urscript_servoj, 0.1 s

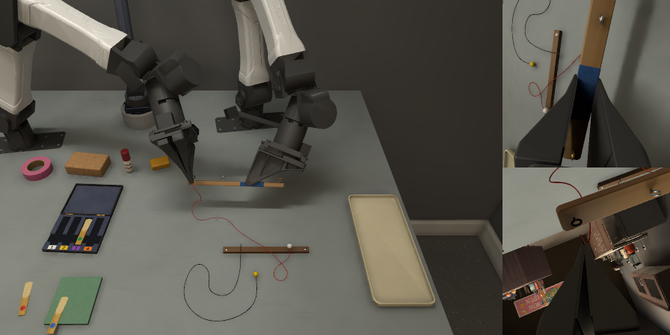R joints 64 27 87 26 129 54, 360 128 102, 79 17 -59, -3 97 23, 0. L joints -16 -10 142 19 53 65, 359 248 77, 55 -46 -70, -73 14 -67, 17. Camera 932 160 656, -72 11 -68, 16 99 0
servoj([1.1136, 0.4780, 1.5164, 0.4475, 2.2561, 0.9339]) # right
rq_move(254) # right
servoj([-0.2829, -0.1818, 2.4710, 0.3330, 0.9294, 1.1387]) # left
rq_move(197) # left

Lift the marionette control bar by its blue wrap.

servoj([1.1146, 0.4825, 1.5164, 0.4479, 2.2561, 0.9365]) # right
rq_move(255) # right
servoj([-0.2840, -0.1818, 2.4710, 0.3330, 0.9294, 1.1387]) # left
rq_move(231) # left
